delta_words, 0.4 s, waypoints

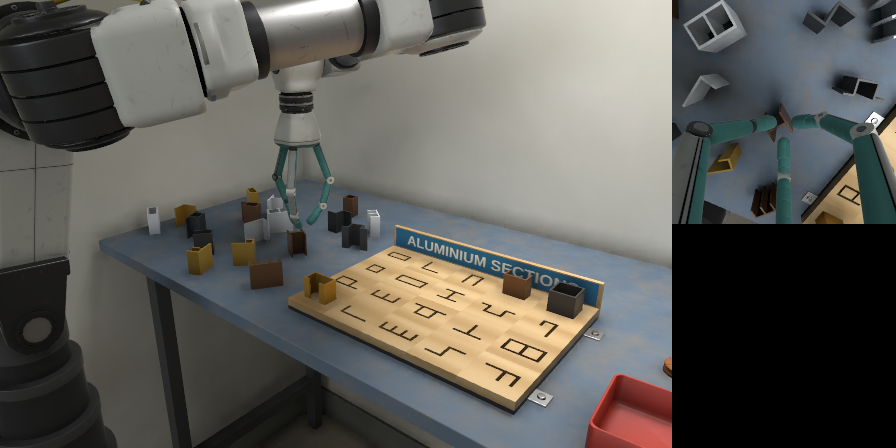R -72 349 956, 0 100 0, 75 0 -66, 20, tips 0 -17 200, 14 8 200, -14 8 199. Base. Camera 1217, -1 35 94, 100 2 0

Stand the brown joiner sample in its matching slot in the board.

R down 24 close 1t500500500i500500500m500500500 B500500500
